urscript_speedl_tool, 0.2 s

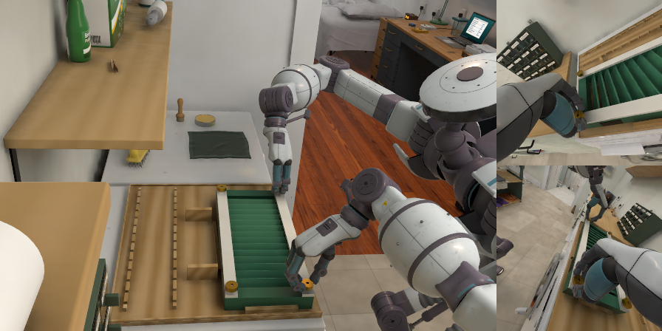R 144 745 1255, 1 100 -3, 0 -3 -100, 19, tips 20 38 153, 33 78 154, 8 76 153. L 188 743 847, -3 100 -3, 92 4 40, 17, tips 23 -40 152, 33 -76 153, 9 -80 154. Base. Camera 825, 3 48 88, 100 -7 0

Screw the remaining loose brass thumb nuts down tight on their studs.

speedl(in_tool([0.001, 0.002, -0.003, 0.01, -0.08, 1.40]), a=5) # right
rq_move(247) # right
set_thumb([0.000, 0.000, 0.000]) # right
set_index([-0.002, -0.007, -0.001]) # right
set_middle([0.000, -0.005, 0.001]) # right
speedl(in_tool([-0.003, 0.002, 0.000, 0.00, 0.04, 1.25]), a=5) # left
rq_move(250) # left
set_thumb([0.001, -0.005, -0.001]) # left
set_index([0.000, 0.000, 0.000]) # left
set_middle([0.001, 0.005, -0.001]) # left
set_base([0.000, 0.000, 0.00])
